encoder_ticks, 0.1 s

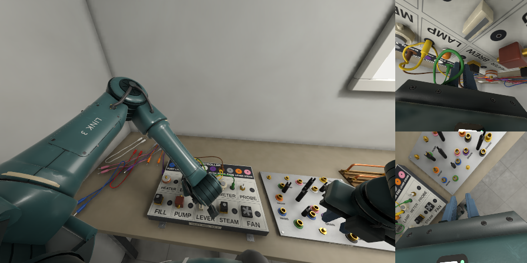R joints 115 61 -111 139 -97 84 -79, 349 -228 187, 24 -10 -97, -40 -92 -1, 22. L joints 103 17 -132 123 -126 86 -28, 413 153 73, 54 38 -75, -58 81 -2, 11. Torso joints 440. Base. Head 20 34. Camera 112 30 536, 78 28 -56, 34 -94 0
3356,2739,780,3629,949,3001,1147,22,3215,2238,549,3452,611,3032,1725,11,440,0,0,2048,2275,2439

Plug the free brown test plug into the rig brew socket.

3356,2738,780,3628,949,3001,1146,22,3209,2236,545,3448,605,3029,1728,0,440,0,0,2048,2273,2439
